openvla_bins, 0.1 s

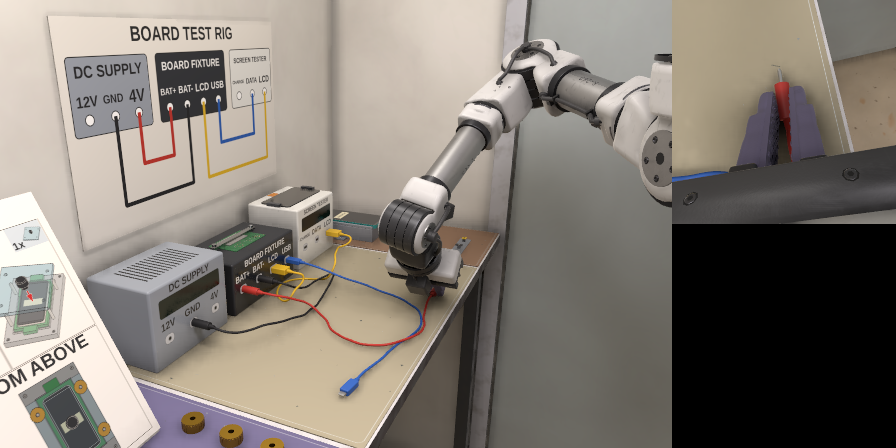R 168 108 981, 31 47 83, 90 14 -42, 10. Base. Camera 430, 0 -95 -32

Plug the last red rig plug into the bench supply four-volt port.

125 119 124 129 124 127 0 128 128 128
